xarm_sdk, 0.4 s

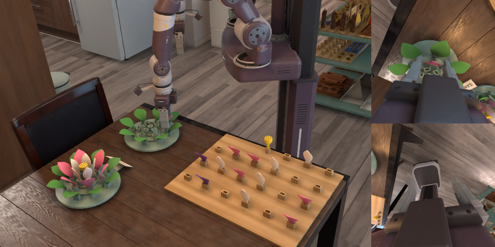R 323 -137 211, 0 0 -100, 0 -100 0, 94. L 377 234 79, 0 -2 -100, 13 99 -2, 54. Base. Camera 239 1498 872, 5 -84 -54, -100 -1 -7
right.set_servo_cartesian([322.6, -137.2, 211.4, 179.9, 0.1, 0.0])
right.set_gripper_position(850)
left.set_servo_cartesian([377.1, 234.4, 79.3, -178.7, 0.1, 172.8])
left.set_gripper_position(486)
base.move(0.0, 0.0, 0.0)

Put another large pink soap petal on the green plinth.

left.set_servo_cartesian([377.1, 234.6, 88.0, -178.9, 0.1, 172.8])
left.set_gripper_position(485)
base.move(0.1, -0.1, 0.0)
